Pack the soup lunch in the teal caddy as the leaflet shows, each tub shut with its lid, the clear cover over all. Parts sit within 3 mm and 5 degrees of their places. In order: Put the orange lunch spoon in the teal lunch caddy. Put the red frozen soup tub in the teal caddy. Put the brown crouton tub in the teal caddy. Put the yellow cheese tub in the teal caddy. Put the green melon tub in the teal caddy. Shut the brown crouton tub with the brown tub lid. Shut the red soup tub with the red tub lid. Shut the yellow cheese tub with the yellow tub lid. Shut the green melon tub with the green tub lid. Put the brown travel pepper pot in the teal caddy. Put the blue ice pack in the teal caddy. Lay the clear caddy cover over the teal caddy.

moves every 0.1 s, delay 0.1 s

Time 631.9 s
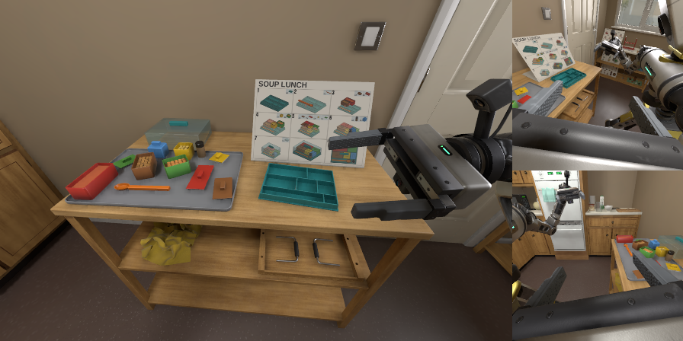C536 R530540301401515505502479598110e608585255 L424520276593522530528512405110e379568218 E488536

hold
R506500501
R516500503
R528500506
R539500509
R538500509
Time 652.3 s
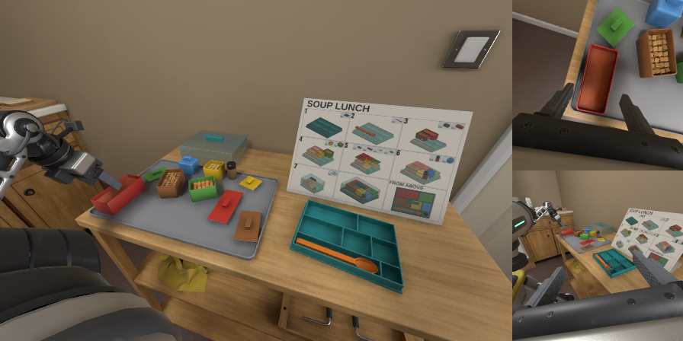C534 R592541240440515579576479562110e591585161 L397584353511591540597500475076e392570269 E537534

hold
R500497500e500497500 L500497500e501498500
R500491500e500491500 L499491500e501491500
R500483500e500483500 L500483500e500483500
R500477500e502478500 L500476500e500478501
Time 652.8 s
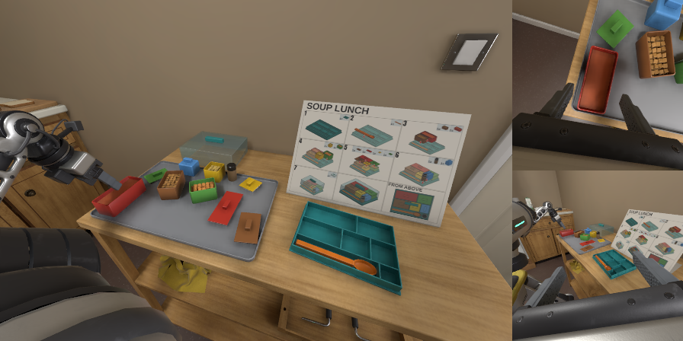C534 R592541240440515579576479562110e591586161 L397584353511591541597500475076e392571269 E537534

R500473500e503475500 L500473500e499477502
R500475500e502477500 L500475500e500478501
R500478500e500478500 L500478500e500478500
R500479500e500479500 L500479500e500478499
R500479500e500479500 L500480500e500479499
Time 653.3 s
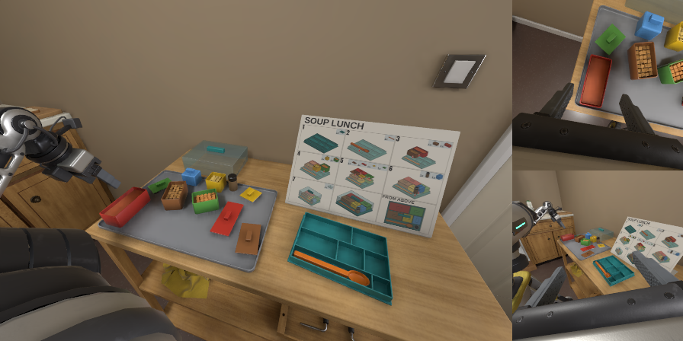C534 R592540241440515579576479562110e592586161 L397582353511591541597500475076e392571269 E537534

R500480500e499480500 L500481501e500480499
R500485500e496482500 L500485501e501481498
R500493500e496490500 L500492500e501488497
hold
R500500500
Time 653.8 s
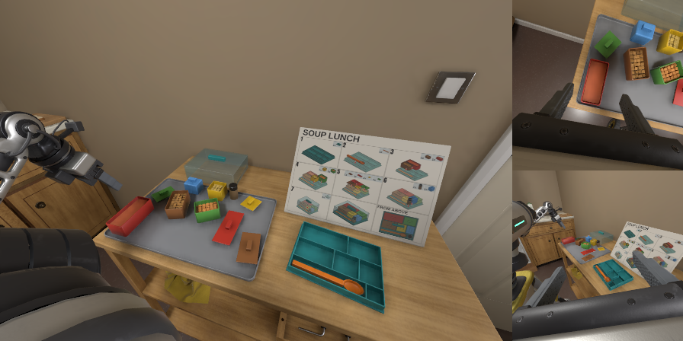C534 R592542241440515579576479562110e591586161 L397584354511591541597500475076e392570269 E537534

hold
hold
L500511498501500500500
L499525496502500500500
L499540496503501499500
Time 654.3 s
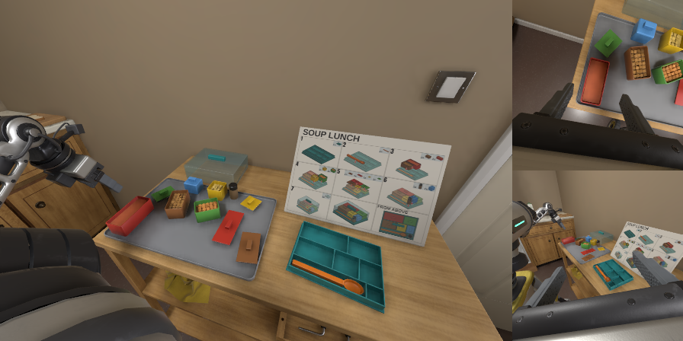C534 R592541240440515579576479562110e591585161 L397587353511590541597500475076e392571268 E537534

L500548499504501499500
L501542503504500499500
L502528507
L501513505
hold
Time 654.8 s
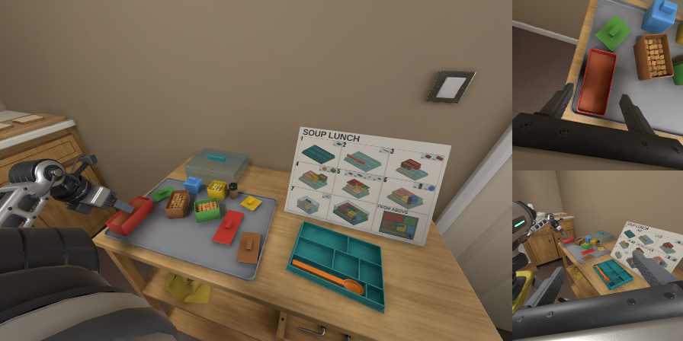C534 R592541240440515579576479562110e591585161 L397607354512588546597500474076e397579260 E537534

L500500500
hold
L500501501
L501507504
L502514508
L503521512
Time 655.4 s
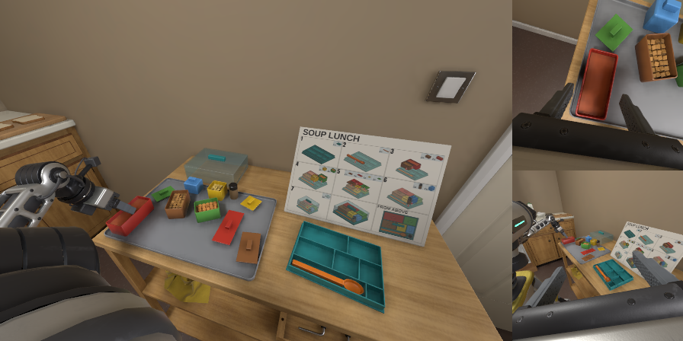C534 R592541240440515579576479562110e591585161 L397609355512588546597500475076e398580261 E537534

L503523513
L502520510
L502513507
L501507504
L500503501499501501477
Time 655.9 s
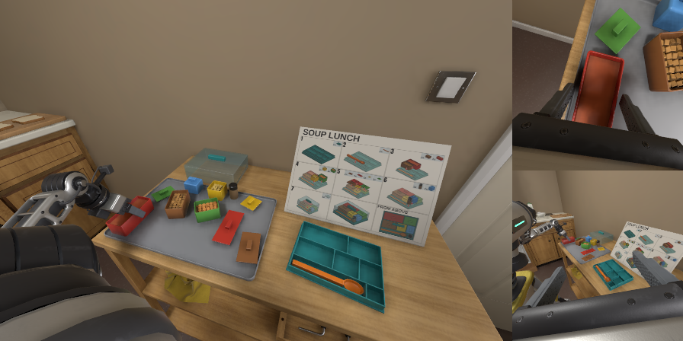C534 R592541240440515579576479562110e591585161 L399618361512588546597500475076e399582265 E537534

L500500500
L500500500500500500500
hold
L500498500
L500490500500500500494
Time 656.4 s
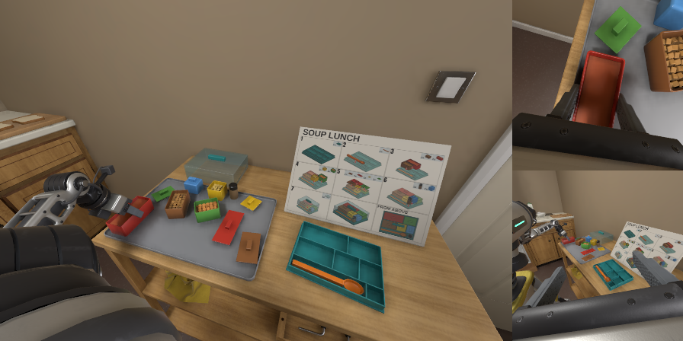C534 R592541240440515579576479562110e591585161 L399619361512588545597500474058e399582265 E537534

L501479500
L507469500500502500500
L516465500500504500500
L535471500500508500500e499497508
L552482499500511500500
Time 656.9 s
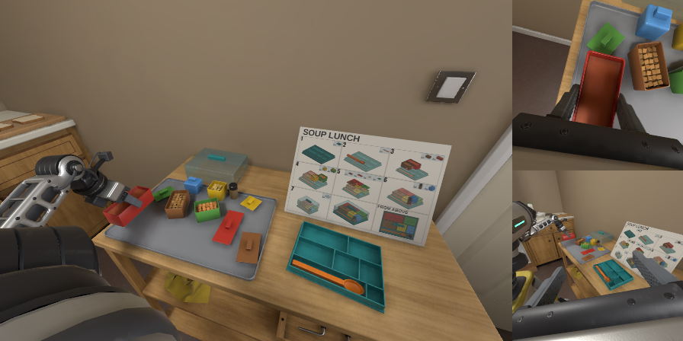C534 R592541240440515579576479562110e591585161 L404606361514588545595500470058e397578267 E537534

L562491499500515500500
L565497498500518499500
L567499497500521499500
L568499496500522499500
L568499495500523499500
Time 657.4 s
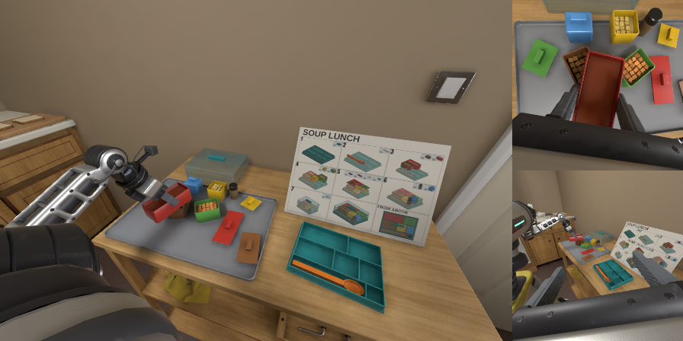C534 R592541240440515579576479562110e591586161 L437603359527589538581500442058e398578274 E537534

L567500495500524499500
L567500494500526500500
L567499493501526499500
L563499492500525499500
L558499492500523499500
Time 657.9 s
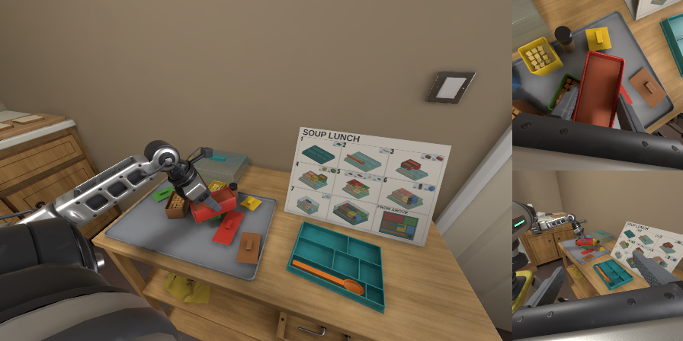C534 R592541240440515579576479562110e591586161 L473603356541589522547500412058e400571292 E537534

L552498493500521499500e519487538
L547498493500519499500e526503530
L545499493500518499500e535520524
L551500491500519499500e545528522
L560499488500522499500
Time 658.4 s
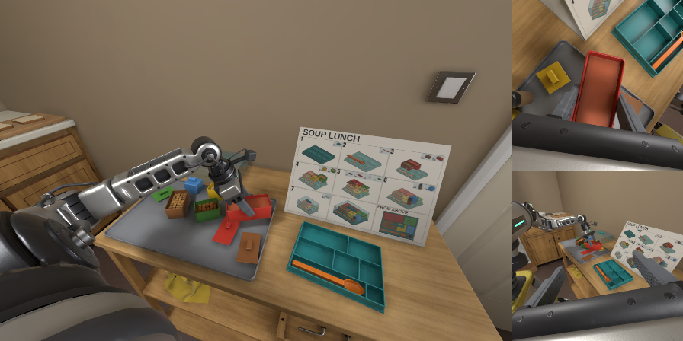C534 R592541240440515579576479562110e591585161 L500603351546589505512499401058e412569311 E537534

L564498486501523499500
L564499485501522499500
L563501485500520499500
L563502485500518500500
L559507486500516500500
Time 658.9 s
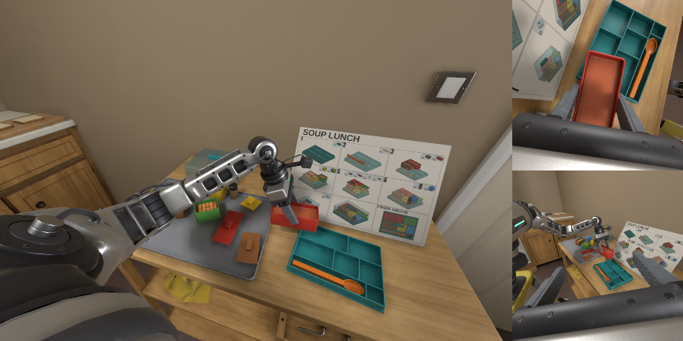C534 R592541240440515579576479562110e591585161 L533604343545588486472499404058e443579322 E537534

L554511487500513499500e552503500
L537515491500508499500
L519517495
L506512499501500499500
L501506500
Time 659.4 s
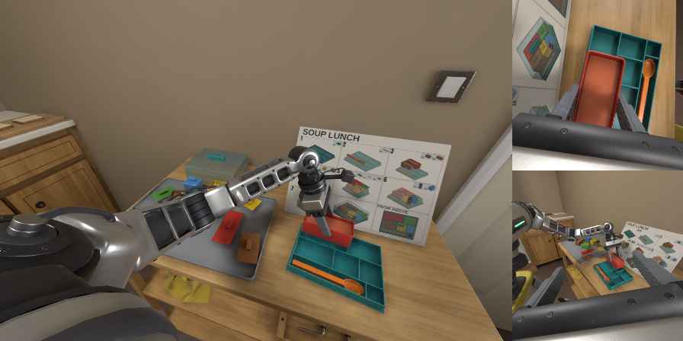C534 R592541240440515579576479562110e591585161 L554611338542588479457500410058e466580322 E537534

L500500501500500500500
hold
L499499500
L499503500
L498508501
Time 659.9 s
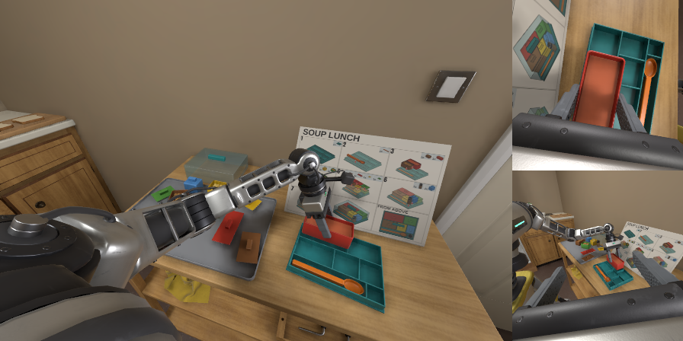C534 R592541240440515579576479562110e591585161 L554611338542588480456500410058e466580322 E537534

L498512501
L499513501
L500513500
L500512500
L500507500
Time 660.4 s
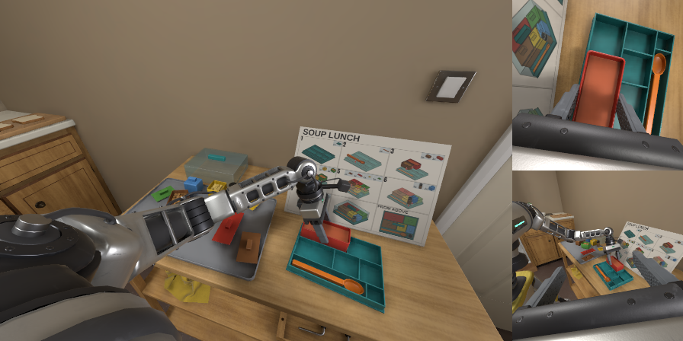C534 R592541240440515579576479562110e591585161 L553618339542589480457500410058e466582321 E537534

L500503500
hold
hold
L500500500500500500500
hold
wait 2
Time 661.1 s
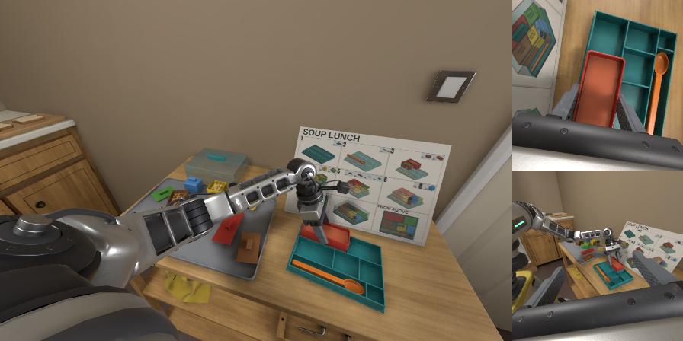C534 R592541240440515579576479562110e591585161 L553619339542589480457500410058e465582320 E537534

L500499500
hold
hold
hold
L500500500500500500510
L500500500500500500508
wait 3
L500494500
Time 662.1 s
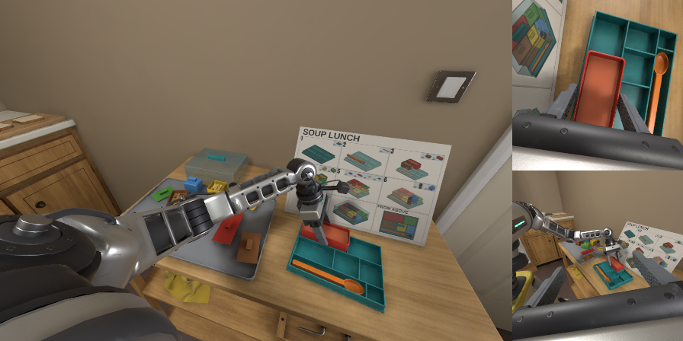C534 R592541240440515579576479562110e591585161 L553619339542588480457500410066e465582320 E537534

L499485500
L494474502
L486467504500499501500
L470469508500497502500
L453477513501495503500
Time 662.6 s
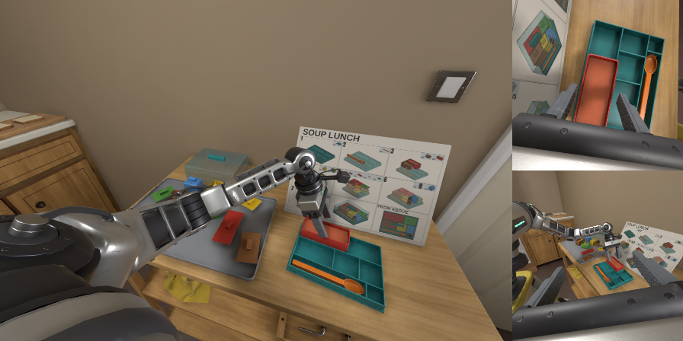C534 R592541240440515579576479562110e591585161 L550609340542589481457500410066e463579323 E537534

L442487515501494504500e454494501
L439493516501493504500e452494497
L438497516501493505500
L437499517501492506540
L437501517501491506540
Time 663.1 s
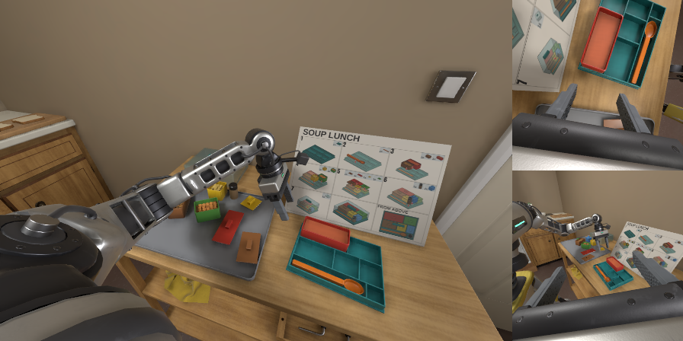C534 R592541240440515579576479562110e591585161 L521601348538592488468500405066e440575324 E537534

L437501516501491506529
L437501516501491506500
L437501517501491507500e459473485
L437501517501491507500e463469484
L438501516501491506500
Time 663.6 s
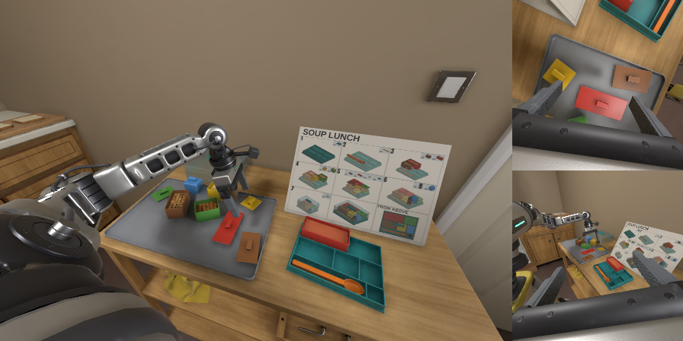C534 R592541240440515579576479562110e591585161 L487602357529596495485500401110e414562317 E537534

L445500513500492505500
L455500511500494505500e482442493
L462500510500495504500e493431497
L457500511500494504500
L446501514500493504500
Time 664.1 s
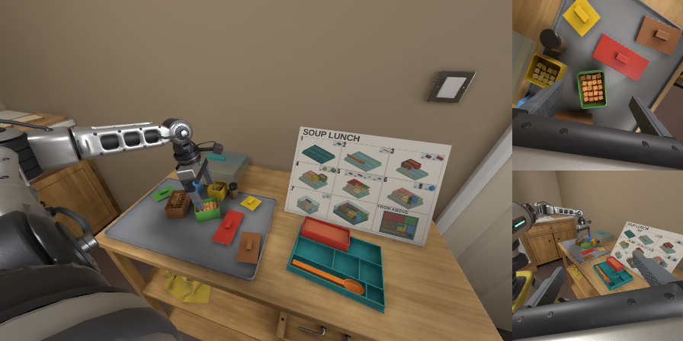C534 R592541240440515579576479562110e591585161 L460602364520598499498500400110e402534311 E537534

L441503515500494504500
L444506514500495503500
L458509511500497503500
L476512507500498502500
L490512502
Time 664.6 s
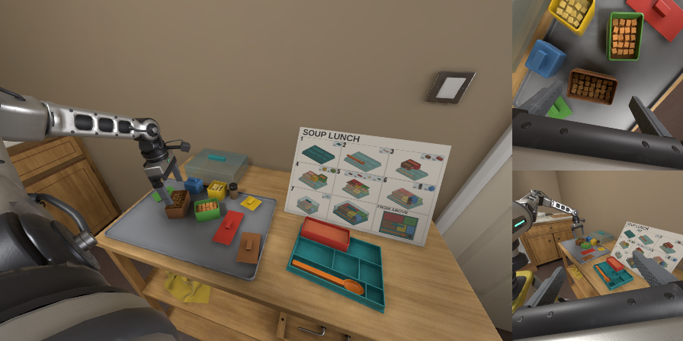C534 R592541240440515579576479562110e591586161 L433605371515599501508500400110e402521309 E537534

hold
hold
L501500500
hold
L501504501
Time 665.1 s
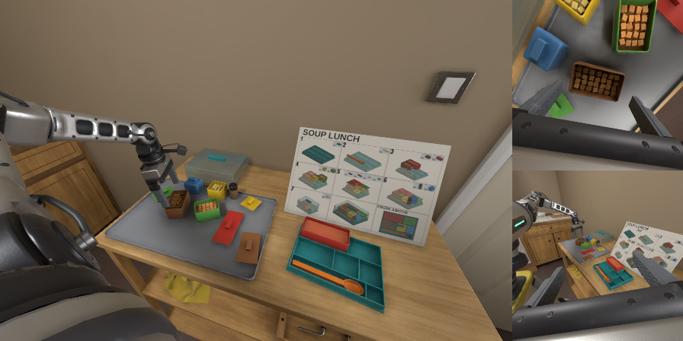C534 R592541240440515579576479562110e591586161 L431608372514599501508500400110e402522309 E537534

L503511502
L504519502
L505524501
L505522501501500500500
L503517500
